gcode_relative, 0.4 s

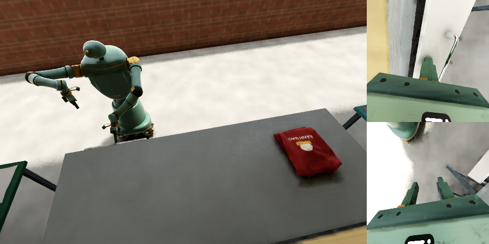R 421 -253 949, 0 -1 -100, 78 63 -1, 49. L 700 26 749, 86 -1 -51, -51 -2 -86, 0. Base. Camera 1545 491 1955, -62 6 -78, 15 99 -4

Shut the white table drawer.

T2 G91 G1 X7.6 Y-0.1 Z0.0
